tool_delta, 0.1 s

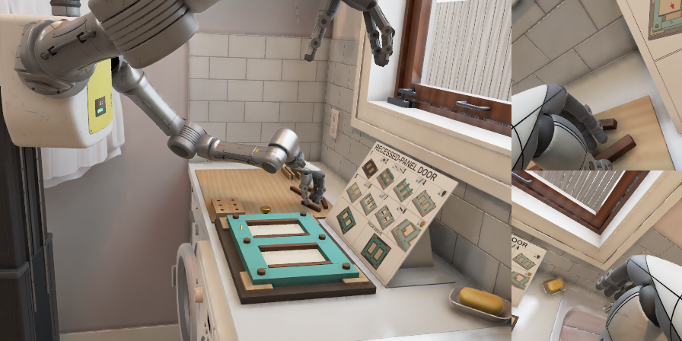R 156 32 840, 0 100 0, 100 0 -5, 104, tips 9 -10 133, 25 112 135, 7 113 135, -11 113 131. L 209 522 1463, 4 100 2, -84 5 -54, 20, tips 16 -32 134, 25 -68 135, 6 -69 135, -11 -69 131. Base. Camera 560, 1 28 96, 100 -5 0

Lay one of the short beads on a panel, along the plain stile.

R500500500 L500501511500500500499t500500500i500500500r500500500 B500500500
